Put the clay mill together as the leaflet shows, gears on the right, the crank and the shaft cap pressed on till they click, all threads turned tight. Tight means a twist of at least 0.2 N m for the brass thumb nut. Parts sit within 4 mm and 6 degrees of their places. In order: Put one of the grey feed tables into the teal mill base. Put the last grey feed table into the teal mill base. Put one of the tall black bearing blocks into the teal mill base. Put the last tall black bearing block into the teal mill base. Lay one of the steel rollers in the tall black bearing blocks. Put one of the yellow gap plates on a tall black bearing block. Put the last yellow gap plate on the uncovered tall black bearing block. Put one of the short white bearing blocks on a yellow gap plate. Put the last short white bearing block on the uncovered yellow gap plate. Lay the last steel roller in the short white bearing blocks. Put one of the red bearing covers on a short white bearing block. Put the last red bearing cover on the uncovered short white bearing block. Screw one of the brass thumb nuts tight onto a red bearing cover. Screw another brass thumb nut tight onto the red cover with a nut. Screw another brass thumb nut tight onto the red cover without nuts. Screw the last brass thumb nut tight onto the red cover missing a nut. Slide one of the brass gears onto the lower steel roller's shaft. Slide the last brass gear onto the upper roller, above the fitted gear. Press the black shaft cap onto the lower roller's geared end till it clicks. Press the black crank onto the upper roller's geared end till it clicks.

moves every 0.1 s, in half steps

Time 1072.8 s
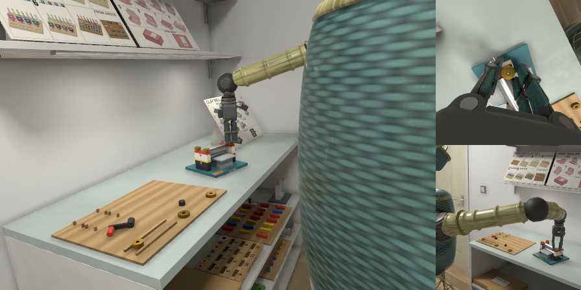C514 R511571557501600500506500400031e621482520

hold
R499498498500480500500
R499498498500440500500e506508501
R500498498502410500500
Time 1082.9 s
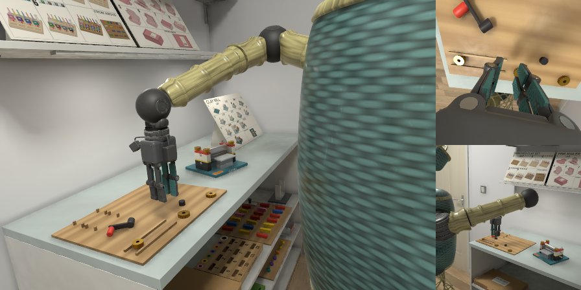C514 R458576433500600500557500582031e547482504

R467506422498464500500e436512464
R467506420498464501500e437512463
R467506420500464502500e437514461
R468508425500464500500e440514459
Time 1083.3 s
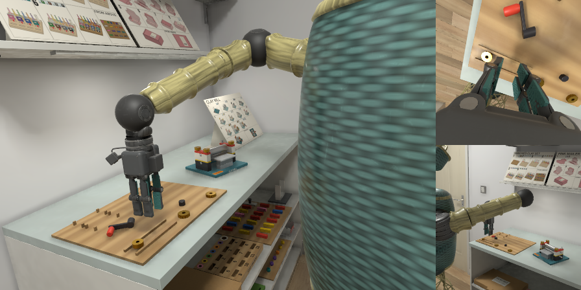C514 R451578416500600500533500594031e533484496

R471510432500468500500e446514460
R479518450500478502500e460516470
R490530471500488502500e475520484
R496528489498494500500
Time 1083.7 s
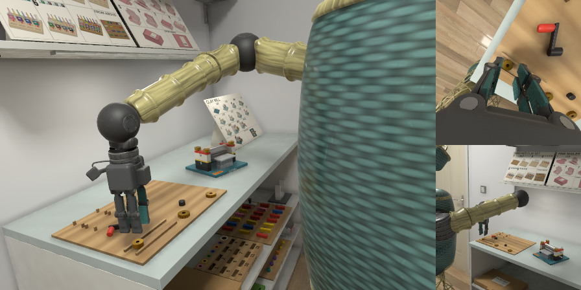C514 R446582405500600500516500599031e523488489

R498514500
hold
hold
hold
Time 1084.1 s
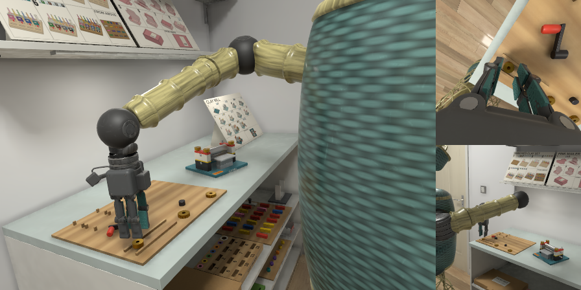C514 R446584405500600499515501599031e523489489

hold
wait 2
R501500502
hold
hold
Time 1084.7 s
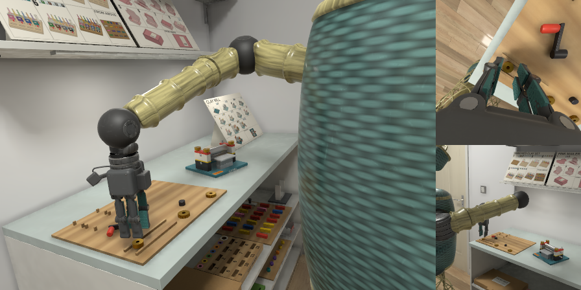C514 R446584406500600499515501599031e523489489

hold
R499512498
R498526500
R498532500e492520498
